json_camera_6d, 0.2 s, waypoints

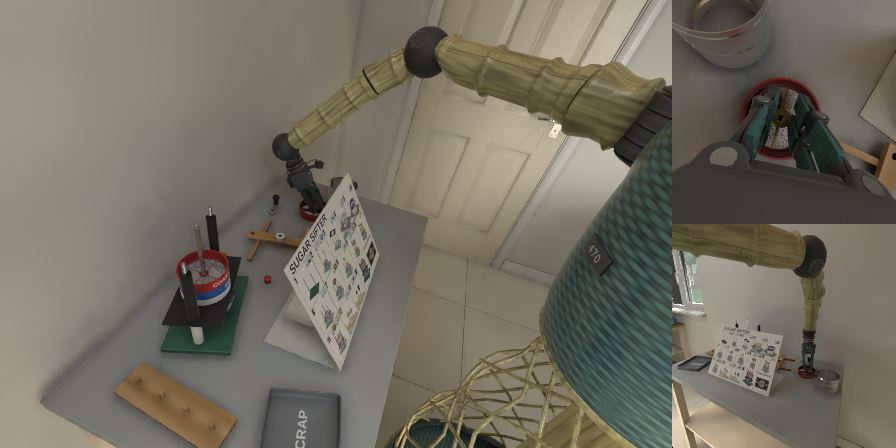R -72 -76 1180, 37 73 58, 2 62 -79, 22. Base. Camera 720, 14 -78 -61
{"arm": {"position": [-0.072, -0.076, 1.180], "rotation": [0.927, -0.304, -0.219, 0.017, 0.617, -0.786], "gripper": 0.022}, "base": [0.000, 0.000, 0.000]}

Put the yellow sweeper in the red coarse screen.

{"arm": {"position": [-0.071, -0.084, 1.172], "rotation": [0.928, -0.302, -0.218, 0.017, 0.619, -0.785], "gripper": 0.000}, "base": [0.000, 0.000, 0.000]}
